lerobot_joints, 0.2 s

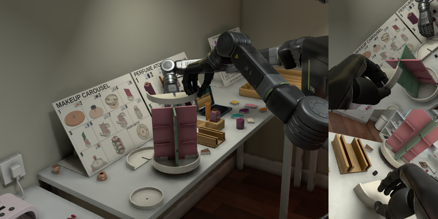R joints 67 51 -56 45 115 -95 -99, 509 -410 861, 0 16 -99, 1 99 16, 19, tips 15 31 124, 21 64 126, 4 66 125, -12 66 122, -28 68 109. L joints 92 35 -63 104 81 -69 18, 495 27 1117, 13 -16 -98, -61 76 -20, 0, tips 15 -41 125, 21 -58 125, 4 -55 125, -13 -55 122, -28 -54 110. Torso joints 270. Base. Camera 707 1151 1524, -8 -92 -37, -99 11 -6
{"right_j1.pos": 66.7, "right_j2.pos": 51.2, "right_j3.pos": -55.9, "right_j4.pos": 44.9, "right_j5.pos": 115.2, "right_j6.pos": -95.2, "right_j7.pos": -99.1, "right_grip.pos": 20, "right_thumb_x.pos": 14.9, "right_thumb_y.pos": 30.6, "right_thumb_z.pos": 123.7, "right_index_x.pos": 21.2, "right_index_y.pos": 64.3, "right_index_z.pos": 125.5, "right_middle_x.pos": 3.9, "right_middle_y.pos": 65.9, "right_middle_z.pos": 125.1, "right_ring_x.pos": -12.2, "right_ring_y.pos": 65.8, "right_ring_z.pos": 121.7, "right_little_x.pos": -27.5, "right_little_y.pos": 67.9, "right_little_z.pos": 109.3, "left_j1.pos": 92.4, "left_j2.pos": 35.1, "left_j3.pos": -62.8, "left_j4.pos": 104.3, "left_j5.pos": 80.6, "left_j6.pos": -69.4, "left_j7.pos": 18.3, "left_grip.pos": 0, "left_thumb_x.pos": 15.2, "left_thumb_y.pos": -41.0, "left_thumb_z.pos": 124.7, "left_index_x.pos": 21.1, "left_index_y.pos": -57.5, "left_index_z.pos": 125.1, "left_middle_x.pos": 3.8, "left_middle_y.pos": -54.8, "left_middle_z.pos": 125.2, "left_ring_x.pos": -13.1, "left_ring_y.pos": -54.9, "left_ring_z.pos": 121.7, "left_little_x.pos": -27.8, "left_little_y.pos": -53.5, "left_little_z.pos": 109.6, "t1.pos": 270.3, "forward.pos": 0.0, "left.pos": 0.0, "turn_left.pos": 0.0}

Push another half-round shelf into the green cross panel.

{"right_j1.pos": 66.7, "right_j2.pos": 51.4, "right_j3.pos": -55.9, "right_j4.pos": 45.3, "right_j5.pos": 115.1, "right_j6.pos": -95.0, "right_j7.pos": -99.0, "right_grip.pos": 23, "right_thumb_x.pos": 15.1, "right_thumb_y.pos": 28.0, "right_thumb_z.pos": 124.1, "right_index_x.pos": 21.1, "right_index_y.pos": 65.0, "right_index_z.pos": 124.9, "right_middle_x.pos": 3.9, "right_middle_y.pos": 65.2, "right_middle_z.pos": 125.9, "right_ring_x.pos": -12.2, "right_ring_y.pos": 65.7, "right_ring_z.pos": 121.7, "right_little_x.pos": -27.5, "right_little_y.pos": 67.8, "right_little_z.pos": 109.3, "left_j1.pos": 92.4, "left_j2.pos": 35.1, "left_j3.pos": -62.8, "left_j4.pos": 104.3, "left_j5.pos": 80.6, "left_j6.pos": -69.4, "left_j7.pos": 18.2, "left_grip.pos": 0, "left_thumb_x.pos": 13.8, "left_thumb_y.pos": -58.2, "left_thumb_z.pos": 118.3, "left_index_x.pos": 20.1, "left_index_y.pos": -45.9, "left_index_z.pos": 120.7, "left_middle_x.pos": 4.4, "left_middle_y.pos": -49.8, "left_middle_z.pos": 122.6, "left_ring_x.pos": -12.7, "left_ring_y.pos": -52.1, "left_ring_z.pos": 120.5, "left_little_x.pos": -27.7, "left_little_y.pos": -53.5, "left_little_z.pos": 109.7, "t1.pos": 270.4, "forward.pos": -0.1, "left.pos": -0.2, "turn_left.pos": 0.0}
